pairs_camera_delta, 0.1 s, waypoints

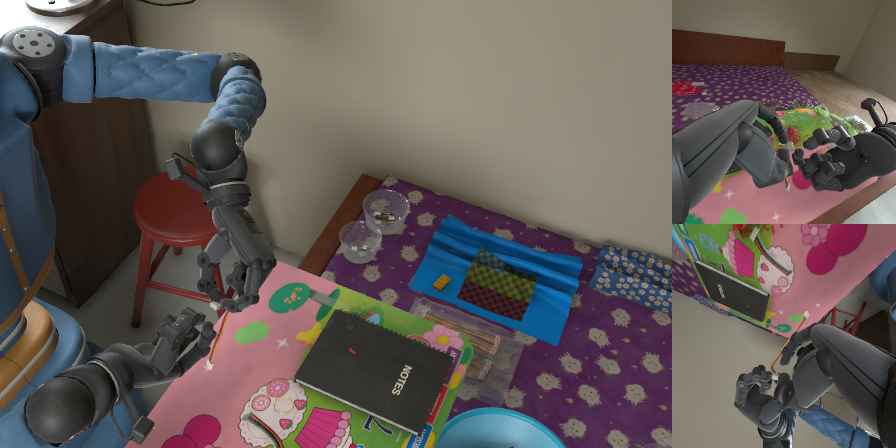R -174 123 986, 63 -72 30, 4 41 91, 3, tips 18 33 108, 25 61 109, 6 44 75, -13 40 67. L -154 111 997, -38 92 10, -86 -39 33, 0, tips 17 -34 108, 25 -56 109, 6 -45 64, -14 -43 57. Camera 1254, 4 -69 -72

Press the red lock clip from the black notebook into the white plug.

R: position x=+15 y=+8 z=-2 rotation rx=-6.7 ry=-4.2 rz=+4.0 grip=+1 thumb thumb_x=+0 thumb_y=+0 thumb_z=+0 index index_x=+0 index_y=+0 index_z=+0 middle middle_x=+0 middle_y=+0 middle_z=+0 ring ring_x=+0 ring_y=+0 ring_z=+0 | L: position x=+17 y=+7 z=+0 rotation rx=+10.2 ry=+4.7 rz=-3.2 thumb thumb_x=+1 thumb_y=-8 thumb_z=-4 index index_x=-1 index_y=+7 index_z=-4 middle middle_x=+0 middle_y=+0 middle_z=+0 ring ring_x=+0 ring_y=+0 ring_z=+0
